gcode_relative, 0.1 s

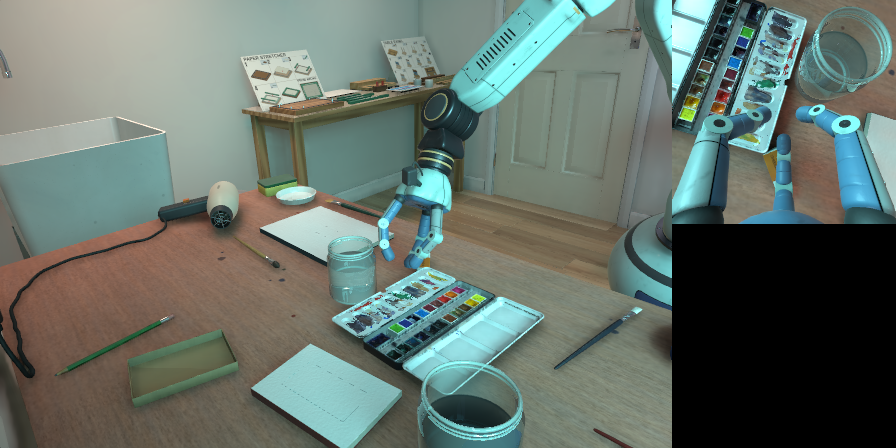R 445 -301 45, 57 10 -82, -15 -97 -21, 34, tips 0 -25 147, 22 12 147, -21 12 147. Base. Camera 964 163 409, -58 -71 -39, -76 65 -7

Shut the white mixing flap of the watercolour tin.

G91 G1 X0.0 Y1.2 Z-4.2 A0.1 B0.0 C-0.5 S33.8
